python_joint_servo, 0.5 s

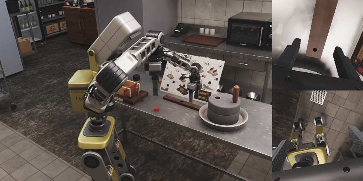R joints 150 42 -108 112 -42 98 -115, 302 -157 1261, 0 0 -100, 0 -100 0, 110. L joints 96 49 -117 73 -79 69 -15, 520 354 921, 0 0 -100, 59 81 0, 62. Torso joints 463. Base. Camera 351 -1186 1760, -12 89 -45, 99 10 -6
right.servo_j([2.618, 0.740, -1.889, 1.946, -0.727, 1.708, -2.003])
right.gripper.move(0.110)
left.servo_j([1.668, 0.848, -2.047, 1.266, -1.377, 1.207, -0.264])
left.gripper.move(0.062)
torso.move(0.463)
base.move(0.000, 0.000, 0.000)

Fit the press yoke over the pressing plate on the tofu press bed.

left.servo_j([1.622, 0.864, -2.055, 1.273, -1.396, 1.155, -0.267])
